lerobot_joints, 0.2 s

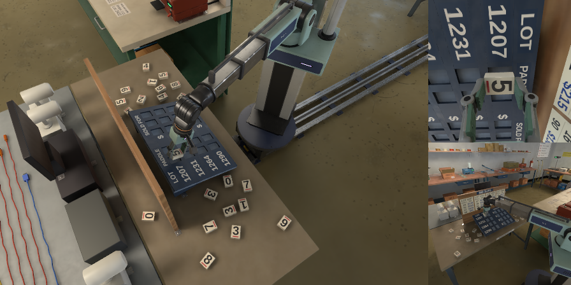R joints 11 93 144 144 -7 -76 -68, 842 -186 143, 26 -17 -95, 80 -51 31, 46. Torso joints 682. Base. Camera 1271 192 1100, -47 -23 -85, -44 90 0
{"j1.pos": 11.4, "j2.pos": 92.9, "j3.pos": 144.0, "j4.pos": 144.0, "j5.pos": -6.6, "j6.pos": -76.0, "j7.pos": -68.3, "grip.pos": 48, "t1.pos": 681.6, "forward.pos": 0.0, "left.pos": 0.0, "turn_left.pos": 0.0}

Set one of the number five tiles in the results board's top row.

{"j1.pos": 11.5, "j2.pos": 92.3, "j3.pos": 144.9, "j4.pos": 144.9, "j5.pos": -6.6, "j6.pos": -75.4, "j7.pos": -68.3, "grip.pos": 38, "t1.pos": 681.5, "forward.pos": 0.0, "left.pos": 0.0, "turn_left.pos": 0.0}
